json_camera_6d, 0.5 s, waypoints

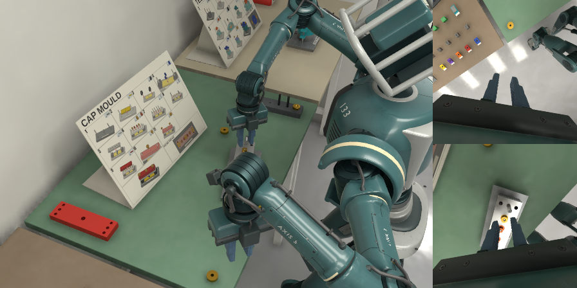R 88 -10 1402, -1 74 68, 93 -23 27, 24. L 44 204 880, -1 73 68, 94 -23 26, 24. Base. Camera 1046, 1 -74 -68
{"right": {"position": [0.088, -0.010, 1.402], "rotation": [-0.355, -0.633, 0.688, 0.935, -0.234, 0.267], "gripper": 0.024}, "left": {"position": [0.044, 0.204, 0.880], "rotation": [-0.351, -0.637, 0.686, 0.936, -0.234, 0.263], "gripper": 0.024}, "base": [0.000, 0.000, 0.000]}

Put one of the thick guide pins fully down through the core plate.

{"right": {"position": [0.122, -0.072, 1.444], "rotation": [-0.356, -0.635, 0.685, 0.935, -0.240, 0.262], "gripper": 0.024}, "left": {"position": [0.044, 0.203, 0.880], "rotation": [-0.353, -0.635, 0.687, 0.936, -0.230, 0.267], "gripper": 0.024}, "base": [-0.001, 0.000, 0.000]}
